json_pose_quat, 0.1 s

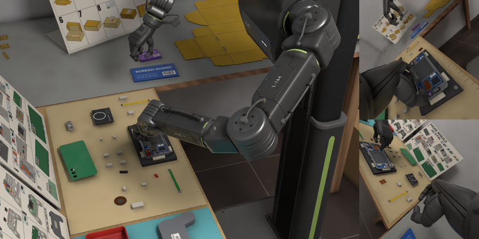R 389 -268 128, 0 0 -100, 93 36 0, 7, tips 15 25 91, 15 54 91, 6 36 62, -8 34 55, -18 33 50. L 453 48 37, 0 0 -100, -3 100 0, 13, tips 14 -22 91, 15 -58 92, 6 -36 62, -9 -34 55, -18 -33 50. Base. Camera 749 1248 1084, -24 -75 -61, -95 31 0
{"right": {"position": [0.389, -0.268, 0.128], "rotation": [0.002, -0.564, -0.826, -0.001], "gripper": 0.007, "thumb": [0.015, 0.025, 0.091], "index": [0.015, 0.054, 0.091], "middle": [0.006, 0.036, 0.062], "ring": [-0.008, 0.034, 0.055], "little": [-0.018, 0.033, 0.050]}, "left": {"position": [0.453, 0.048, 0.037], "rotation": [0.001, -0.013, 1.000, 0.000], "gripper": 0.013, "thumb": [0.014, -0.022, 0.091], "index": [0.015, -0.058, 0.092], "middle": [0.006, -0.036, 0.062], "ring": [-0.009, -0.034, 0.055], "little": [-0.018, -0.033, 0.050]}, "base": [0.000, 0.000, 0.000]}

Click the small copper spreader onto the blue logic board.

{"right": {"ring": [-0.008, 0.033, 0.055], "little": [-0.018, 0.032, 0.049]}, "left": {"position": [0.452, 0.048, 0.035], "gripper": 0.008, "thumb": [0.014, -0.027, 0.091], "index": [0.015, -0.053, 0.092], "little": [-0.018, -0.033, 0.049]}}
